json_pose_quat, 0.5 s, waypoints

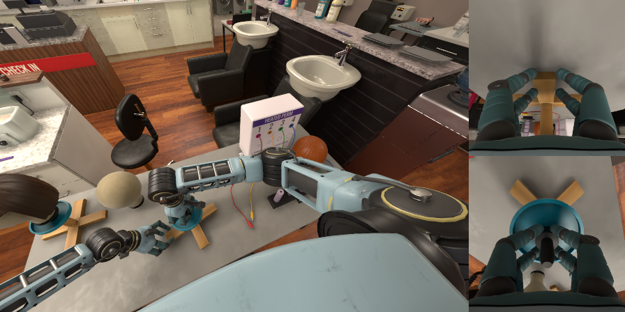R 348 69 137, 0 0 -100, -85 52 1, 9, tips 19 -12 129, 19 13 130, -19 14 130, -19 -13 130. L 328 178 26, 7 -43 -90, 98 18 -1, 28, tips 18 22 131, 19 -22 131, -19 -22 131, -19 23 131. Base. Camera 120 -28 709, 55 -23 -80, -38 -92 0
{"right": {"position": [0.348, 0.069, 0.137], "rotation": [0.001, 0.488, -0.873, -0.002], "gripper": 0.009, "thumb": [0.019, -0.012, 0.129], "index": [0.019, 0.013, 0.130], "middle": [-0.019, 0.014, 0.130], "ring": [-0.019, -0.013, 0.130]}, "left": {"position": [0.328, 0.178, 0.026], "rotation": [0.170, 0.623, 0.749, -0.148], "gripper": 0.028, "thumb": [0.018, 0.022, 0.131], "index": [0.019, -0.022, 0.131], "middle": [-0.019, -0.022, 0.131], "ring": [-0.019, 0.023, 0.131]}, "base": [0.000, 0.000, 0.000]}

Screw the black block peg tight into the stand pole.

{"right": {"position": [0.348, 0.070, 0.138], "rotation": [0.000, 0.139, -0.990, 0.002], "gripper": 0.000, "thumb": [0.018, 0.002, 0.123], "index": [0.019, -0.011, 0.117], "middle": [-0.019, -0.011, 0.117], "ring": [-0.019, 0.011, 0.117]}, "left": {"position": [0.327, 0.179, 0.019], "rotation": [0.167, 0.625, 0.750, -0.140], "gripper": 0.029, "thumb": [0.019, 0.022, 0.131], "index": [0.019, -0.023, 0.131], "middle": [-0.019, -0.031, 0.134]}}
